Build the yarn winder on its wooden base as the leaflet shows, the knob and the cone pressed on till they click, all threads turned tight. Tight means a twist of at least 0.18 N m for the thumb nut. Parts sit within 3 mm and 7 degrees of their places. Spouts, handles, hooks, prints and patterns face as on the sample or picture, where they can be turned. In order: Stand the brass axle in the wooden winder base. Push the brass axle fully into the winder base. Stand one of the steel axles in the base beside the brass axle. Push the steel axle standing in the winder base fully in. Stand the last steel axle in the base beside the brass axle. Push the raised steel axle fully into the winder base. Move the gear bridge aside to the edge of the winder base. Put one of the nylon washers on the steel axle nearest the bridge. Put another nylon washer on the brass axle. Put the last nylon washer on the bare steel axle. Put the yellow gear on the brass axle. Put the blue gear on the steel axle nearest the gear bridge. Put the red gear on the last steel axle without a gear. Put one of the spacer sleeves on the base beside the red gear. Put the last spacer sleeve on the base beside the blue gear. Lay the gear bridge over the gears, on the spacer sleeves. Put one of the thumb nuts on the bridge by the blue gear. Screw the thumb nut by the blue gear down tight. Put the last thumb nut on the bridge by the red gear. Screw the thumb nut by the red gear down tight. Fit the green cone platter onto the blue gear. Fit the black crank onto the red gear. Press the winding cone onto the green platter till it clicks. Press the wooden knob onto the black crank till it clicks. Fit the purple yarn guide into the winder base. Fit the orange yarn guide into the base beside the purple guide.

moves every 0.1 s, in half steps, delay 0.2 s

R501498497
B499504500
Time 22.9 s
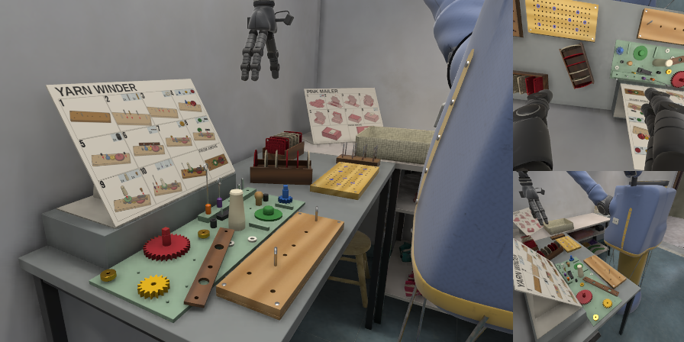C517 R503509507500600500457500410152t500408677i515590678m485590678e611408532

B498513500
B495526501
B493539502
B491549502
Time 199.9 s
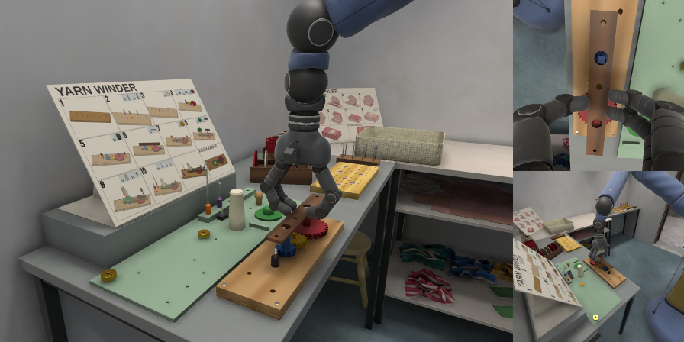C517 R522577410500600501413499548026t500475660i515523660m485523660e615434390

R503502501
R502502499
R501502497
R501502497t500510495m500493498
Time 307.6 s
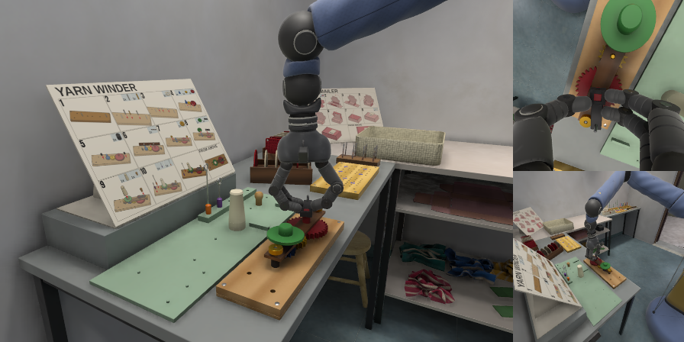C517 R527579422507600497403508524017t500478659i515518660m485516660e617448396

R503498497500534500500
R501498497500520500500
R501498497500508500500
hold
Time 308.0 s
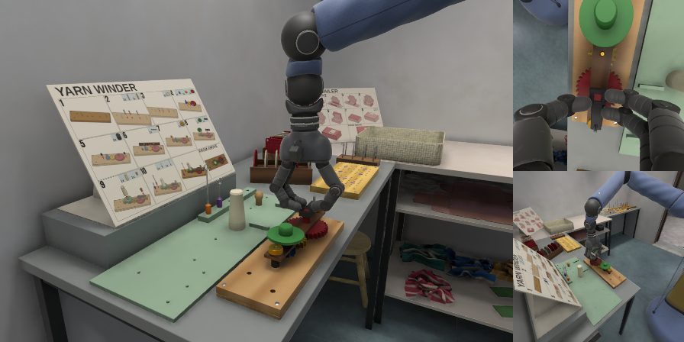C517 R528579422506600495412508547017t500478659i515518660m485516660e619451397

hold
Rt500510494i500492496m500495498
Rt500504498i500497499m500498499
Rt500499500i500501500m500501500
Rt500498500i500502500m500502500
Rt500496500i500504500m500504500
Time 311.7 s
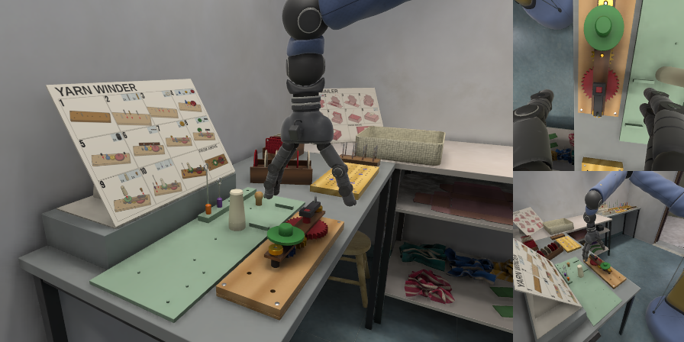C517 R528569422506600495413508548152t500409677i515590679m485588679e620442393

R486492501t500511499i500489499
R484492502501500502500t500509499i500490499m500490499
R484490502t500507499i500490499m500490499
R481488501t500507500i500488500m500489500
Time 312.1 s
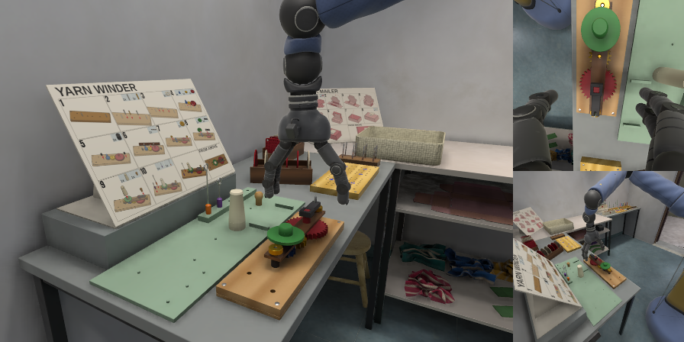C517 R526569422506600495413508548137t500419677i515579679m485578679e618442393

R481490501501500502500t500506500i500488500m500488500
R481490501t500507500i500488500m500488500
R480488504503500501500t500508500i500488500m500488500
R480490504503500501500t500508500i500488500m500488500
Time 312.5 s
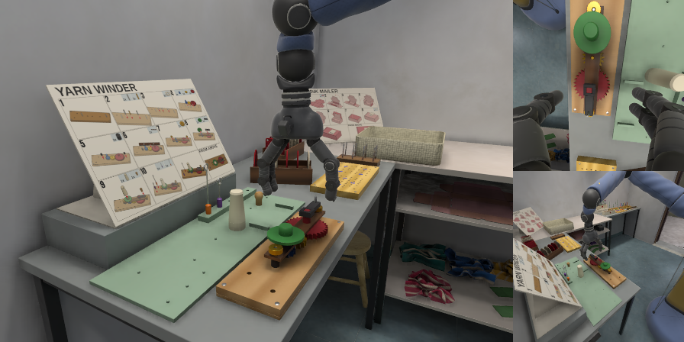C517 R522567423505600495413507548115t500428677i515565678m485566678e615442394

R479490502501500504500t500509500i500488500m500488500
R481490501t500509500i500488500m500488500
R481488501t500509500i500488500m500488500
R482488503503500501500t500509500i500488500m500488500
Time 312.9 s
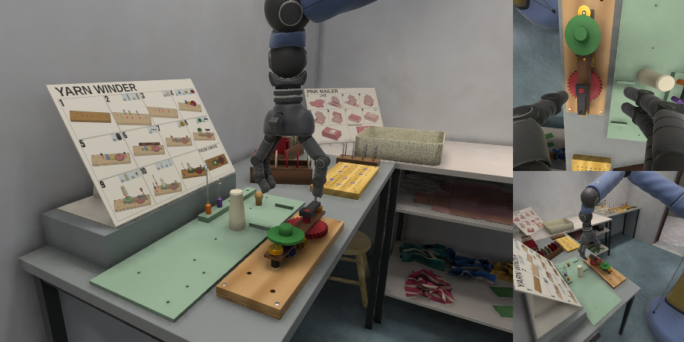C517 R517566424504600497413505549091t500438677i515551678m485551678e612441394

R480490504503500503500t500510500i500488500m500488500
R479490502t500512500i500488500m500488500
R481490501501500504500t500512500i500495500m500495500
R482490503t500512500i500495500m500495500
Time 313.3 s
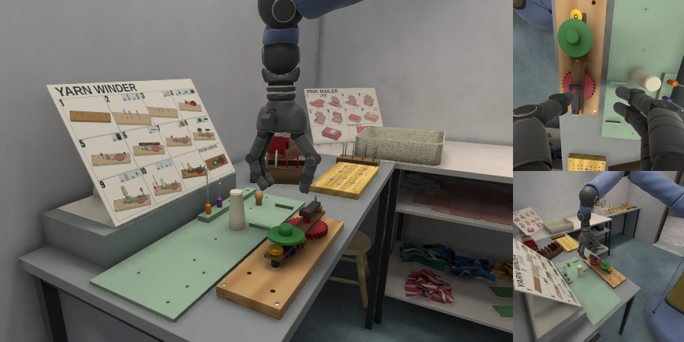C517 R513564425503600498413504549065t500449677i515537678m485536678e609440395

R482490503t500512500
R479488502503500501500t500501500i500498500m500498500
R479488502503500503500t500509498i500491498m500491498
R482488503t500505500i500499500m500499500
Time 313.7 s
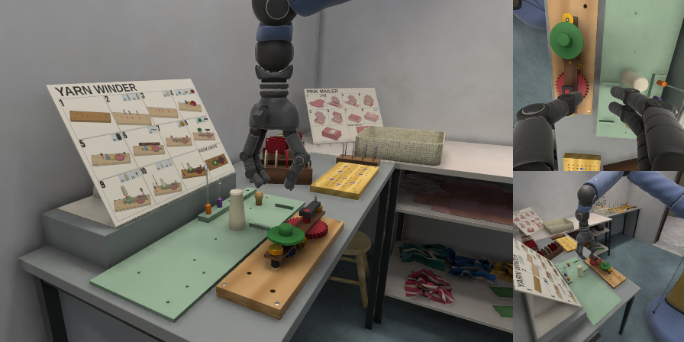C517 R508563426502600498413502548042t500464677i515529678m485529678e606439395

R482490503501500504500t500511497i500494498m500493498
R480490504t500501501i500503501m500504501
R479490502i500503501
R479488502501500504500
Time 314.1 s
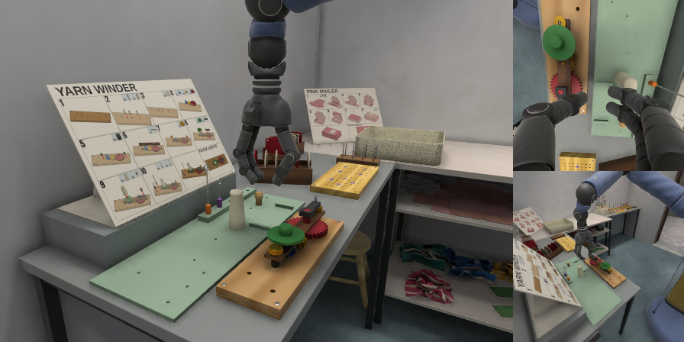C517 R504561427500600499413500549030t500472676i515524677m485524677e604439395

R481490501
R482490503503500503500
R482490503
R480492504
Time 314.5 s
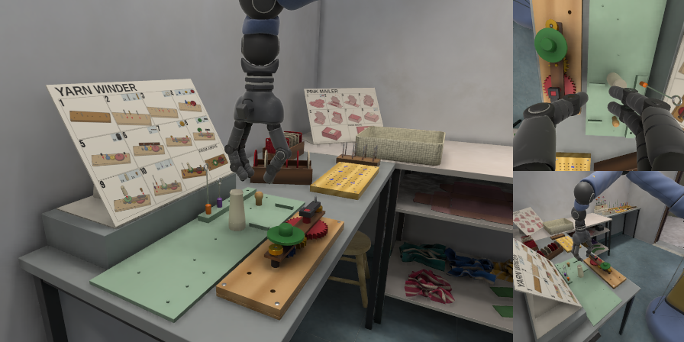C517 R499560428498600500413498548034t500471677i515527678m485527678e601438395

R479494502501500502500
R479496502
R482498503501500504500
R484504502e484504504
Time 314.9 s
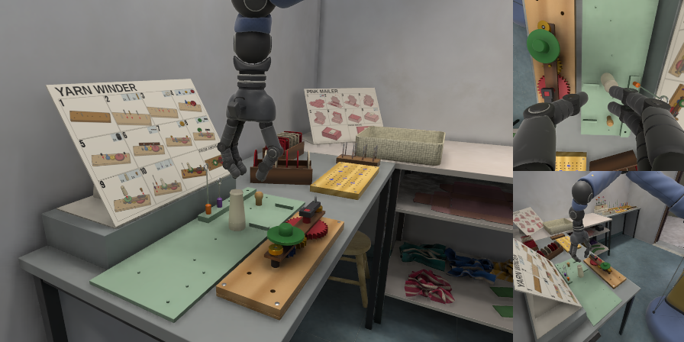C517 R495559429497600501413497548034t500471677i515527678m485528678e597437395

R487510501
R487512501503500501500
R489514500
R493512498501500502500
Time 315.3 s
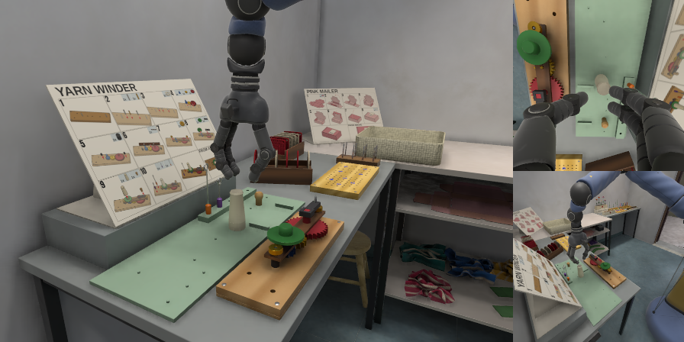C517 R491560430496600502413496548034t500471677i515527678m485528678e594436395

R499512496
R501512497501500502500
R499512498
hold
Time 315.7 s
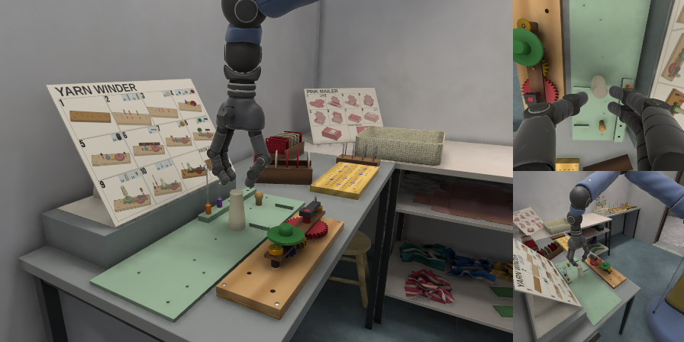C517 R489564431495600502413495548034t500471677i515527678m485528678e592438396

hold
hold
hold
R499510496
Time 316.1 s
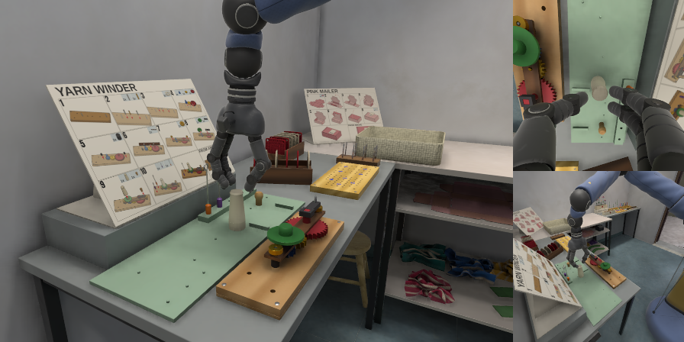C517 R489566431495600503413494548034t500471677i515527678m485528678e592439397

R499524496
R499532496502500499500
R501532497
R501526497
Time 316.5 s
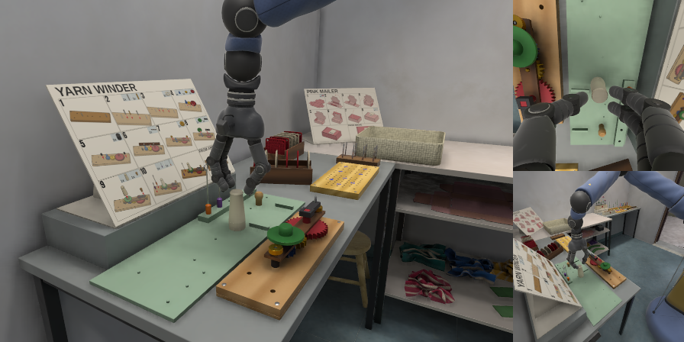C517 R488569431495600503413494548034t500471677i515527678m485528678e591440398

R501516497
R501506497
R501500497
hold
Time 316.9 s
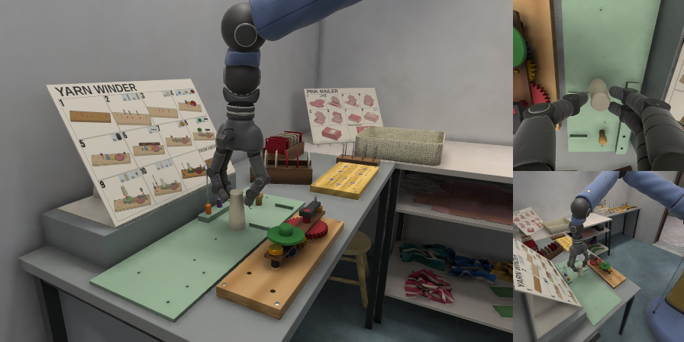C517 R488575431495600503413494548034t500471677i515527678m485528678e590443399

Rt500505500i500495500m500495500
hold
Rt500505500i500495500m500495500
Rt500505500i500495500m500495500
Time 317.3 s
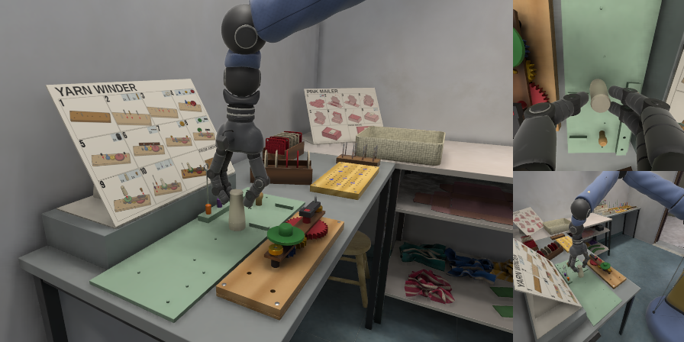C517 R488576431495600503413494548030t500473677i515525678m485526678e590443399

Rt500505500i500495500m500495500
Rt500500499i500499500m500495500
Rt500512495i500491496m500491496
Rt500525489i500482493m500483493
Rt500530486i500479491m500480491
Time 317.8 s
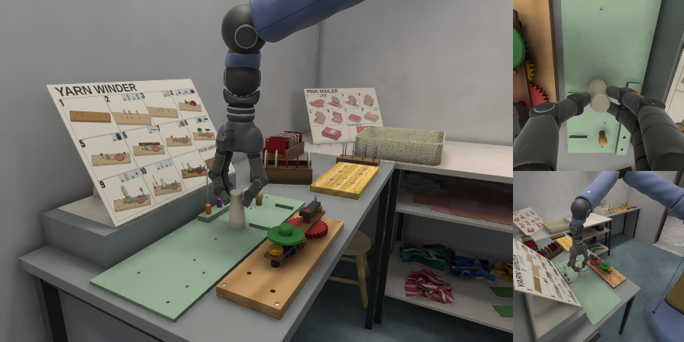C517 R488576431495600503413494548022t500476677i515522679m485521679e590443399

Rt500523490i500483494m500484494
hold
hold
R501486497t500523490i500482493m500483493
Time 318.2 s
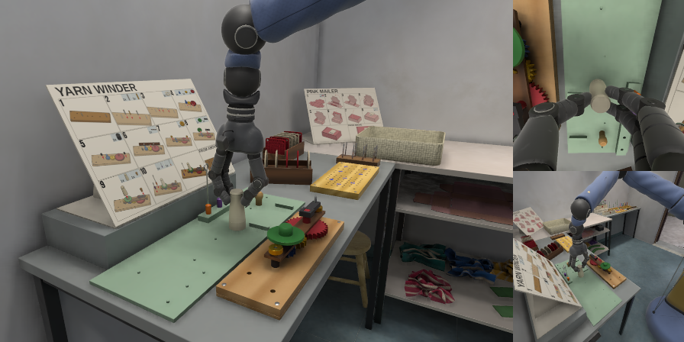C517 R488576431495600503413494548019t500478676i515520678m485520678e590443399

R502474495
R503464492
R509458486
R521448470
R532442451
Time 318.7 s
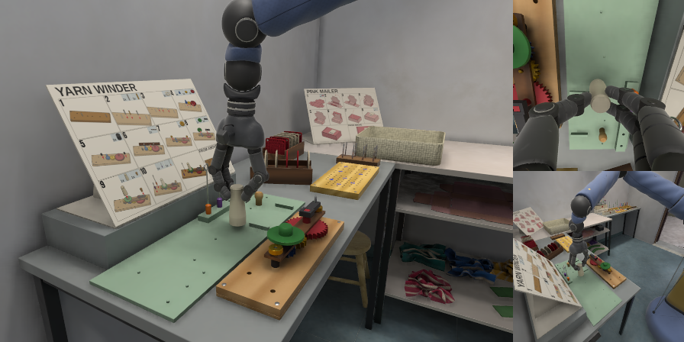C517 R489572430495600503413494548019t500478676i515520678m485520678e591442398

R545446433t500525488i500480492m500481492
R552456424t500528487i500478491m500479491e563492484
R556462418t500531485i500475490m500476490
R556466418t500531484i500475489
